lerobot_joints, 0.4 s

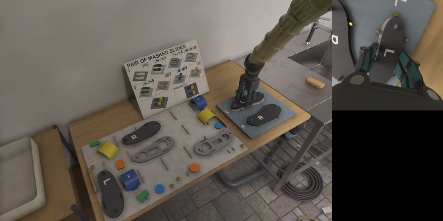R joints 157 41 -48 106 -12 -29 -100, 416 -789 43, 1 -1 -100, 78 -63 1, 58. Torso joints 650. Base. Camera 392 133 853, 33 -62 -71, -91 -41 -7
{"j1.pos": 156.6, "j2.pos": 40.6, "j3.pos": -48.0, "j4.pos": 105.6, "j5.pos": -11.9, "j6.pos": -28.7, "j7.pos": -100.0, "grip.pos": 51, "t1.pos": 650.4, "forward.pos": 0.0, "left.pos": 0.0, "turn_left.pos": 0.0}

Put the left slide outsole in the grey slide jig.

{"j1.pos": 156.3, "j2.pos": 40.8, "j3.pos": -47.9, "j4.pos": 105.6, "j5.pos": -12.0, "j6.pos": -28.4, "j7.pos": -99.9, "grip.pos": 49, "t1.pos": 650.4, "forward.pos": 0.0, "left.pos": 0.0, "turn_left.pos": 0.0}
